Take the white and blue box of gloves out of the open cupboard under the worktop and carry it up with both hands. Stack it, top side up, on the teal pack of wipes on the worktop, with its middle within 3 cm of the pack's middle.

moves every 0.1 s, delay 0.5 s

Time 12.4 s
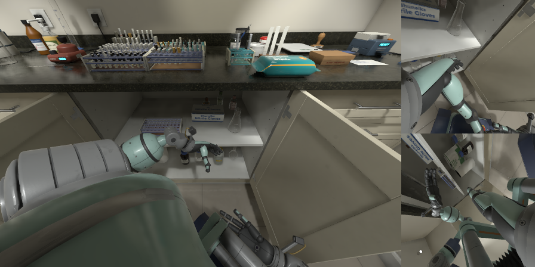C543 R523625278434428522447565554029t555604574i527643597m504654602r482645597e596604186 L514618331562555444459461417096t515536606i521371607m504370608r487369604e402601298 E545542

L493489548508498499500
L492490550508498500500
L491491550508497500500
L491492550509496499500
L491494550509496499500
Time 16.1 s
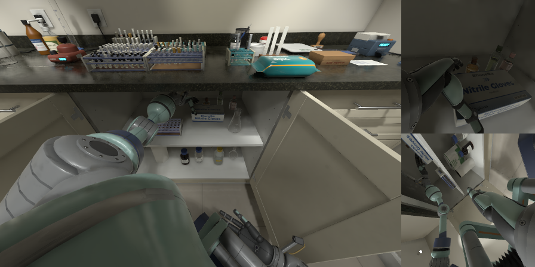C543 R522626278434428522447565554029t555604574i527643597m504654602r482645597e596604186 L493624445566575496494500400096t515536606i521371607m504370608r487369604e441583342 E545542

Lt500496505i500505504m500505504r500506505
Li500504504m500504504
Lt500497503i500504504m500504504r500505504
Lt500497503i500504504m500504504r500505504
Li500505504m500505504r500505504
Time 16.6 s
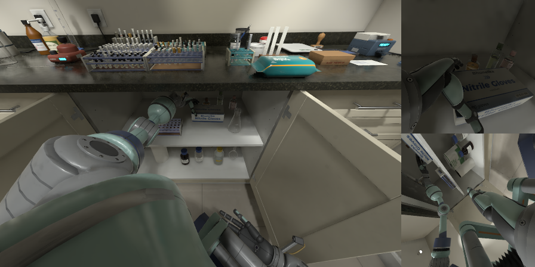C543 R522626278434428522447565554029t555604574i527643597m504654602r482645597e596604186 L493626445566575496494500400096t515536606i521371607m504370608r487369604e441584341 E545542

Lt500497502i500506504m500505504r500505504
Lt500497502i500506505m500505504r500505504
Lt500497502i500506504m500505504r501500500
Lt500497502i500506504m500506504r500499499
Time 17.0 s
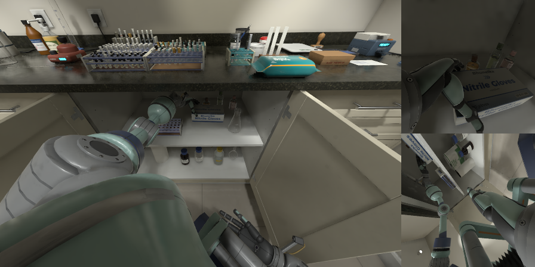C543 R522626278434428522447565554029t555604574i527643597m504654602r482645597e596604186 L493626445566575496494500400096t515532611i521376612m504375613r487376610e441584341 E545542

Lt500496502i500508504m500506503
Lt500496502i500504502m500506503
Lt500498501i500501500m500506503
Lt500500499i500502501m500501500
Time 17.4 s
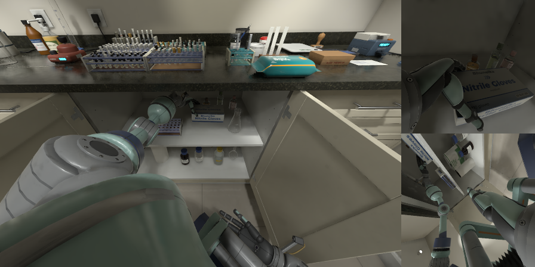C543 R522626278434428522447565554029t555604574i527643597m504654602r482645597e596604186 L493626445566575496494500400096t515528614i521382617m504381618r487381615e441584341 E545542

Lt500496501i500505502r500501500
Lt500492503i500508503m500502499r500501501
Lt499489505i500510504m500504501r500501501
hold
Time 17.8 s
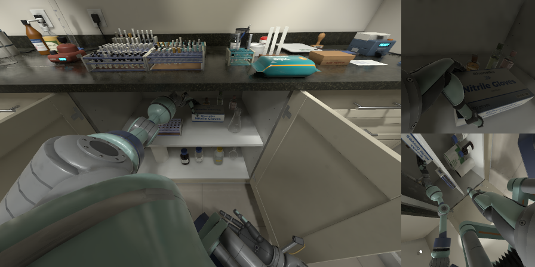C543 R522626278434428522447565554029t555604574i527643597m504654602r482645597e596604186 L493626445566575496494500400096t515524616i521387620m504388622r487379613e441584341 E545542

L501499496500497500500i499509503m500505501r500502501
L505499492500493500500t500491503m500504501r500502501
L508499488500490500500t502491503
L509499487500488500500
L509499486500487500500
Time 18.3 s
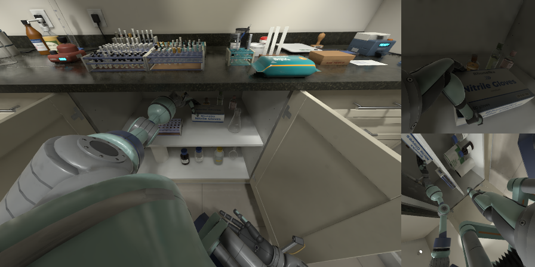C543 R522626278434428522447565554029t555604574i527643597m504654602r482645597e596604186 L493626445566575496494500400096t515522617i522388621m504388622r488380614e441584341 E545542

L508499486500486500500
L507499484500484499500t503494502i498510503r500501501
L507499482500482499500
L507499480500481499500
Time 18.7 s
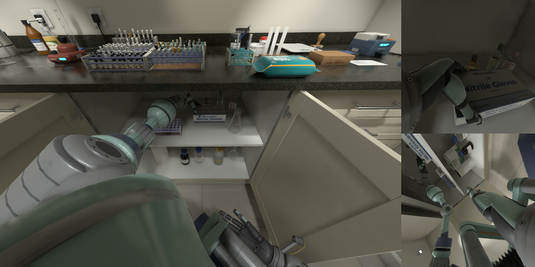C543 R523626278434428522447565554029t555604574i527643597m504654602r482645597e596604186 L495626442566575503504500400096t514520618i522388621m504388622r488382615e437587338 E545542

L506499478500481500500m499505501r500502501
L505499475500480500500
L505499472500480500500e522521483
L506499468500480499500e523520483
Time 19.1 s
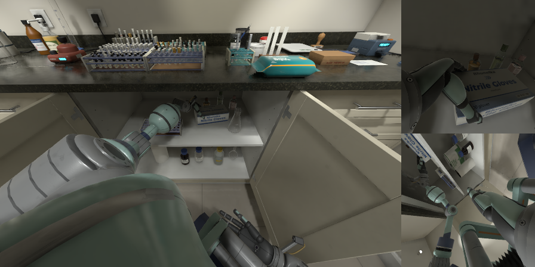C543 R522626278434428522447565554029t555604574i527643597m504654602r482645597e596604186 L499626437564575516524500403096t515520618i522388621m504388622r488382615e433593332 E545542

L507500465499481500500t500495502i499511504
L508500462499481500500
L508500460499481500500
L508500458500482499500
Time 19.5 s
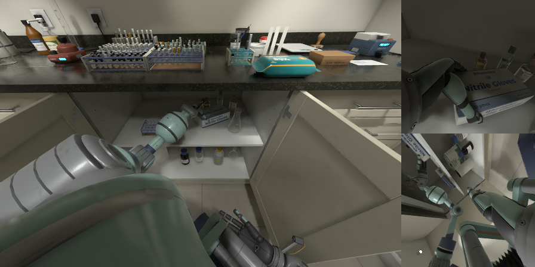C543 R522626278434428522447565554029t555604574i527643597m504654602r482645597e596604186 L501626428557575534550501413096t516519618i521388621m504388622r487383616e437604324 E545542

L509500458500484499500t498494502m501505501
L509500458499485500500e526510483
L509500458499485500500e525508484
L508501459499486500500e525507484
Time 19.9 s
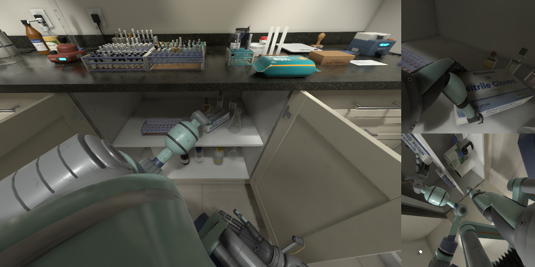C543 R522626278434428522447565554029t555604574i527643597m504654602r482645597e596605186 L504625414545575548572501431096t516520618i521388621m504389622r487384616e444612315 E545542

L508501460500487500500e525507483
L508501462500488500500e523505484
L507501465499490500500e521504486
L506501470499492500500t498495501r501501500e518502488
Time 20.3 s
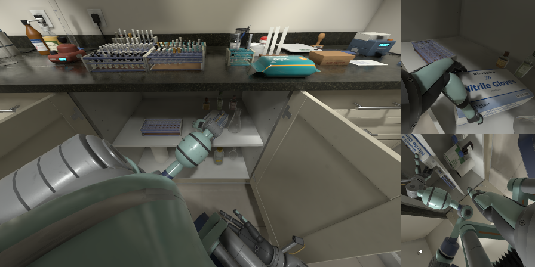C543 R522626278434428522447565554029t555604574i527643597m504654602r482645597e596605186 L507625397533575558586501450096t516521618i521388621m504389622r487384616e453619305 E545542

L505501473500493500500e516502489
L504501480500495500500e513500493
L502500490
hold
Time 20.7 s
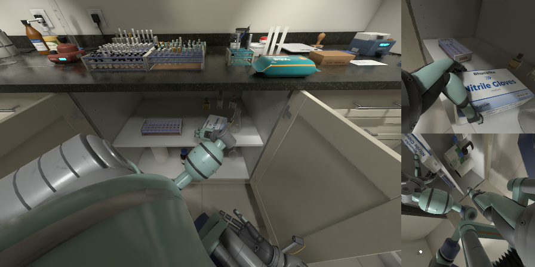C543 R522626278434428522447565554029t555604574i527643597m504654602r482645597e596605186 L510625381522574563594500467096t516521618i522388621m505389622r487384616e461622297 E545542

hold
L499497499t500496502i498508503m500504501r500499500
L498493498t499499500i499503501m500501500r501500500
L497489498500499499500t500501500i500499500m500499500r500500499
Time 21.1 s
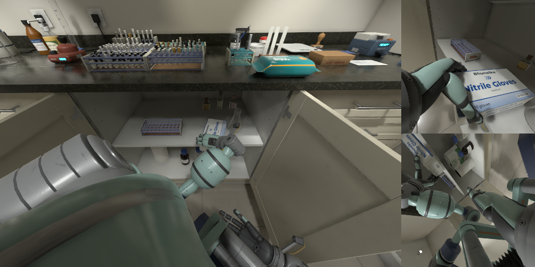C543 R522626278434428522447565554029t555604574i527643597m504654602r482645597e596605187 L511625372516575565597501475096t516520618i522388621m505389622r488384616e466624291 E545542

L497487498t498500499i501499499m500499499r500500499
L499488498501501500500t499500500i501499499m500499499r500499499
L500490499501502502500t498501500i500498499m500499499r500498499
L503493502502504504500t500503499i500496498m500497498r500496498
L507497504503507506500t501507496i500492494m500492494r500493495
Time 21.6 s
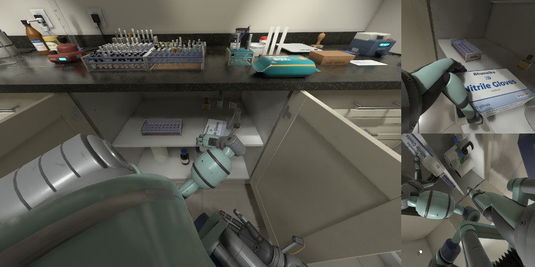C543 R522626278434428522447565554029t555604574i527643597m504654602r482645597e596604186 L511625371516575564597501475096t516521618i521388621m504389622r488384616e466624291 E545542

L512501507504509508500t501510493i500490492m500489492r500491493
L516501509505510510500t498507494r499492494e500495514
L518501509506510511500t501503497i499495496r499496498e500495516
L518501508508511513500t501500500m500498499r499500500
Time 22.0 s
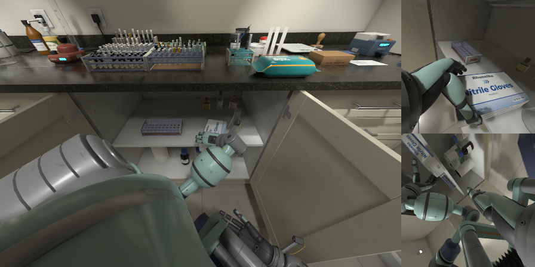C543 R522626278434428522447565554029t555604574i527643597m504654602r482645597e596604186 L511620371516574565597502475096t514522618i522387620m504387621r488383615e467623292 E545542

L518502505509511515500r500502502
L518501503511511517500
L518502500513510518500
L516503497515510520500
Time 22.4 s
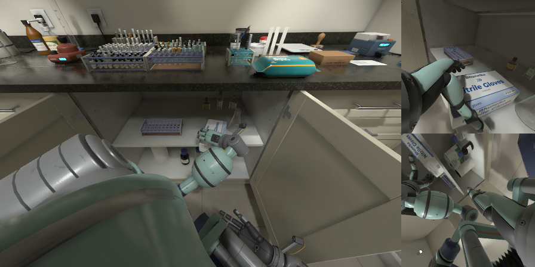C543 R522626278434428522447565554029t555604574i527643597m504654602r482645597e596605186 L516620373515573567592514464096t514531612i522377613m504377614r488374608e465622295 E545542

L514505493517509521500
L511505489519508521500
L507506486520507520500e496497508
L503506484521506519500
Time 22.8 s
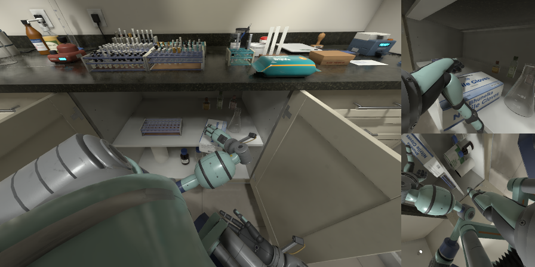C543 R522626278434428522447565554029t555604574i527643597m504654602r482645597e596604186 L524621376511566574580538454096t515531612i521375611m504375613r487374609e464621300 E545542

L497507482522506518500
L491508479522507517500
L483509477523509516500
L476509477523511515500
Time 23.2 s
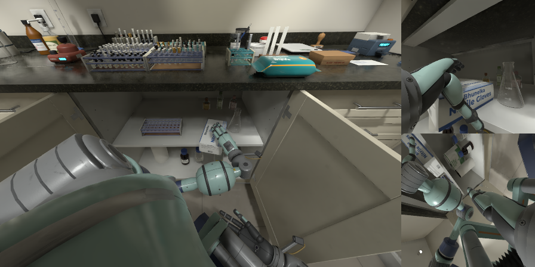C543 R522626278434428522447565554029t555604574i527643597m504654602r482645597e596604186 L530622375504549587558570458096t515531612i521375611m504375613r487375609e461620302 E545542

L468510478521514512500
L461510481518517510500
L456510486514518508500e455486505
L455509491510519506500e458483505
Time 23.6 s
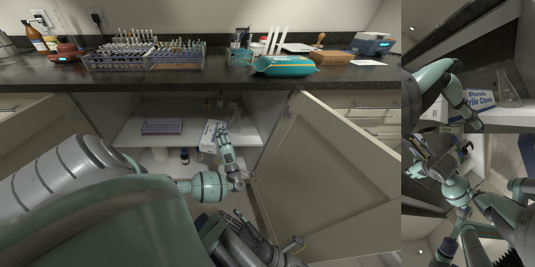C543 R522625278434428522447565554029t555604574i527643597m504654602r482645597e596604186 L529624367503520598533592480096t515531612i521375611m504375613r487375609e455619304 E545542

L458507496506519504500
L461505500503518503500
L465505502501517502500
L469504503500514502500
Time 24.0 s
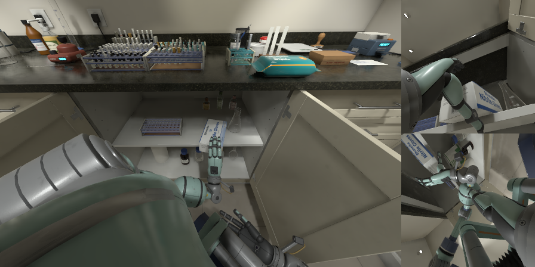C543 R522625278434428522447565554029t555604574i527643597m504654602r482645597e596604186 L517627358521492597513599505096t515531612i521375611m504375613r487375609e438616307 E545542

L481502502500508501500
hold
hold
L500499500500500500500
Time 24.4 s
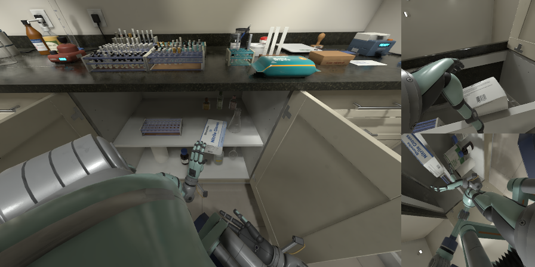C543 R523626278434428522447565554029t555604574i527643597m504654602r482645597e596604186 L501631356548485587509599512096t515531612i521375611m504375613r487375609e420607311 E545542

hold
hold
hold
hold
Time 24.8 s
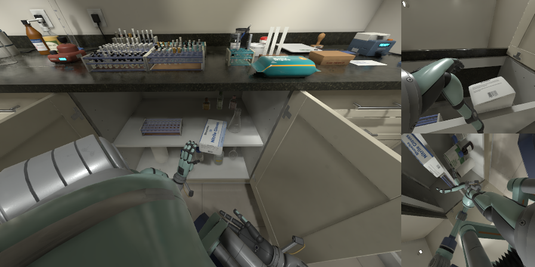C543 R522626278434428522447565554029t555604574i527643597m504654602r482645597e596604187 L493632356559486579509599511096t515531612i521375611m504375613r487375609e415601313 E545542

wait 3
L508499506t500496502i500503503m500504503r500504503
L516498513t500495503i500505504m500505504r500505504
L518498516i500505504m500505504r500505504
L515498515i500506504m500505504r500505504
L513498514i500505504m500505504r500505504
L511499513t500499501i500505504m500506504r500506504
